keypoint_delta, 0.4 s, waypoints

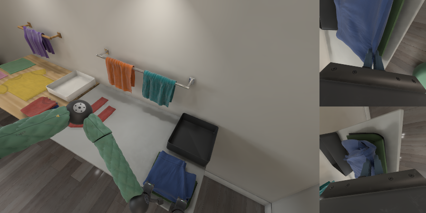R 193 946 211, 25 79 56, -32 62 -72, 10. L 29 946 283, 25 78 57, -32 62 -72, 6. Base. Camera 1011, 6 70 71, 100 -9 0

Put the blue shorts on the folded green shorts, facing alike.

R500497498504488515492513486 L499497499494511485505488513 B500500500
